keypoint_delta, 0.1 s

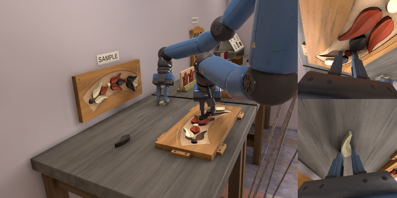R 38 338 1067, -15 90 -42, 94 0 -34, 25. L 205 330 858, 12 90 43, -96 0 27, 26. Base. Camera 366, -2 30 96, 100 7 0

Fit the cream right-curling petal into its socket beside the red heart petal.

R500500501522500491477500508 L500501500486500505513500497 B500500500
